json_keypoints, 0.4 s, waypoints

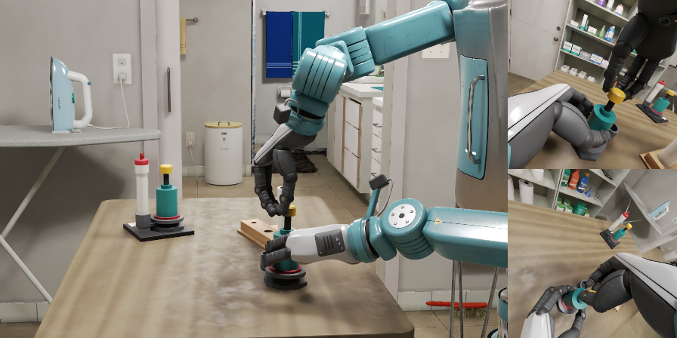R 453 110 844, -14 15 -98, 68 -70 -20, 12, tips 21 37 122, 21 63 124, 4 66 125. L 445 115 771, 45 -77 -45, -87 -50 -1, 34, tips 21 -20 124, 22 -68 125, 5 -69 124. Base. Camera 417 1245 1136, 7 -98 -20, -100 -7 0
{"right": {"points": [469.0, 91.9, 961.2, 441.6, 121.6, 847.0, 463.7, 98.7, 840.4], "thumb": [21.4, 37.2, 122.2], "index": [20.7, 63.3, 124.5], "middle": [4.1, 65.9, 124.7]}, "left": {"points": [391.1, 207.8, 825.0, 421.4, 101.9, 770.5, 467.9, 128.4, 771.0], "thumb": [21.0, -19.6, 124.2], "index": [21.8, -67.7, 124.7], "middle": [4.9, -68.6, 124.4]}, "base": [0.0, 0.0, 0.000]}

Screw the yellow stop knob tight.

{"right": {"points": [467.9, 91.7, 958.9, 430.4, 130.0, 847.8, 469.6, 89.9, 835.6], "thumb": [14.2, 20.0, 124.3], "index": [21.6, 70.8, 124.9], "middle": [3.7, 72.5, 125.4]}, "left": {"points": [391.8, 210.3, 818.4, 427.0, 108.2, 762.6, 461.0, 127.6, 762.3], "thumb": [17.6, -45.1, 117.3], "index": [20.2, -54.6, 121.8], "middle": [4.9, -62.4, 123.1]}, "base": [-0.5, -0.4, 0.000]}
